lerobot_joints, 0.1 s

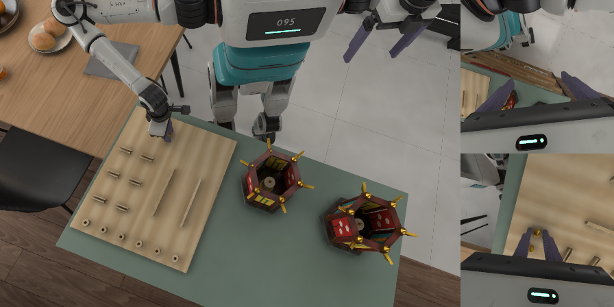R joints 97 97 -122 135 -110 73 -31, 256 -379 847, 0 0 -100, 95 -30 0, 30. L joints 125 61 -73 129 136 -112 81, 242 236 1183, 0 0 -100, 0 100 0, 128. Torso joints 390. Base. Camera 674 -260 1772, -32 10 -94, 16 99 5
{"right_j1.pos": 96.6, "right_j2.pos": 97.2, "right_j3.pos": -122.3, "right_j4.pos": 135.2, "right_j5.pos": -109.7, "right_j6.pos": 72.8, "right_j7.pos": -31.2, "right_grip.pos": 23, "left_j1.pos": 125.1, "left_j2.pos": 60.9, "left_j3.pos": -73.3, "left_j4.pos": 129.4, "left_j5.pos": 136.3, "left_j6.pos": -112.1, "left_j7.pos": 80.7, "left_grip.pos": 100, "t1.pos": 390.0, "forward.pos": 0.0, "left.pos": 0.0, "turn_left.pos": 0.0}

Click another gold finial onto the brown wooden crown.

{"right_j1.pos": 96.0, "right_j2.pos": 96.8, "right_j3.pos": -122.8, "right_j4.pos": 134.8, "right_j5.pos": -110.3, "right_j6.pos": 72.0, "right_j7.pos": -30.9, "right_grip.pos": 23, "left_j1.pos": 125.1, "left_j2.pos": 60.9, "left_j3.pos": -73.4, "left_j4.pos": 129.4, "left_j5.pos": 136.3, "left_j6.pos": -112.1, "left_j7.pos": 80.6, "left_grip.pos": 100, "t1.pos": 390.0, "forward.pos": 0.0, "left.pos": 0.0, "turn_left.pos": 0.0}
